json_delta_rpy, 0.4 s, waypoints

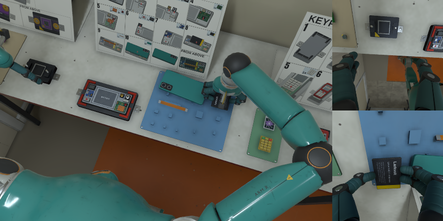R 528 -242 879, 0 0 -100, 0 100 0, 49, tips 0 -34 132, 12 32 132, -12 32 133. L 380 393 990, 1 -1 -100, 0 -100 1, 126, tips 0 75 145, 12 -74 147, -12 -74 147. Base. Camera 134 -175 1794, 31 10 -94, 29 -96 -1

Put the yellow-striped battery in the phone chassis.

{"right": {"position": {"x": -30.2, "y": 110.0, "z": 14.2}, "rotation": {"roll": -0.3, "pitch": -0.2, "yaw": -25.0}, "grip": 0.27, "thumb": {"thumb_x": 0.0, "thumb_y": 2.9, "thumb_z": -0.8}, "index": {"index_x": 0.0, "index_y": -3.0, "index_z": -1.0}, "middle": {"middle_x": 0.0, "middle_y": -3.0, "middle_z": -1.0}}, "left": {"position": {"x": 0.0, "y": -0.1, "z": 0.2}}, "base": {"forward": 0.0, "left": -0.1, "turn_left": 0.0}}
